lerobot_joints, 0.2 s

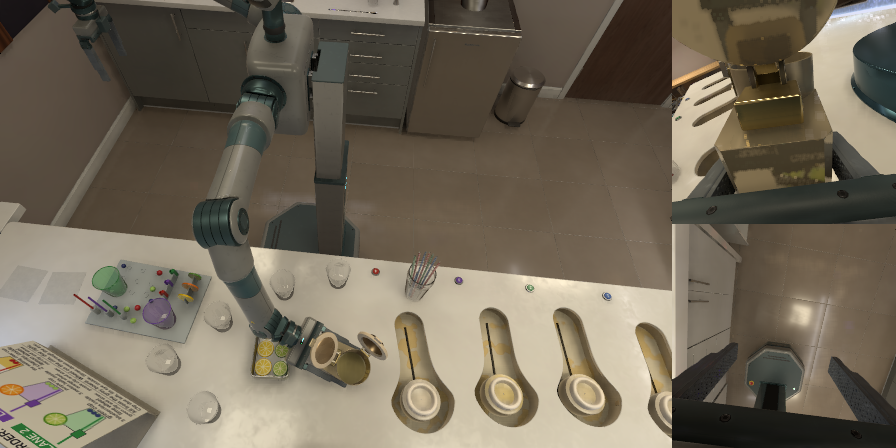R joints 112 12 -90 79 -70 98 -112, 621 1 396, 0 0 -100, 0 -100 0, 128. L joints 7 104 -109 92 74 -55 -21, -248 835 103, -90 27 -35, 35 92 -19, 86. Torso joints 845. Base. Camera -222 1100 1202, 4 -55 -83, -100 -9 1
{"right_j1.pos": 111.8, "right_j2.pos": 12.3, "right_j3.pos": -90.4, "right_j4.pos": 78.9, "right_j5.pos": -69.8, "right_j6.pos": 98.1, "right_j7.pos": -112.0, "right_grip.pos": 100, "left_j1.pos": 7.3, "left_j2.pos": 104.1, "left_j3.pos": -108.9, "left_j4.pos": 92.0, "left_j5.pos": 73.7, "left_j6.pos": -55.1, "left_j7.pos": -20.5, "left_grip.pos": 67, "t1.pos": 844.7, "forward.pos": 0.0, "left.pos": 0.0, "turn_left.pos": 0.0}

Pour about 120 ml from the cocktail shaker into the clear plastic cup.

{"right_j1.pos": 111.8, "right_j2.pos": 12.4, "right_j3.pos": -90.4, "right_j4.pos": 79.0, "right_j5.pos": -69.8, "right_j6.pos": 98.0, "right_j7.pos": -112.0, "right_grip.pos": 100, "left_j1.pos": 7.4, "left_j2.pos": 108.8, "left_j3.pos": -104.0, "left_j4.pos": 97.9, "left_j5.pos": 68.0, "left_j6.pos": -55.7, "left_j7.pos": -27.6, "left_grip.pos": 59, "t1.pos": 845.0, "forward.pos": 0.0, "left.pos": 0.0, "turn_left.pos": 0.0}
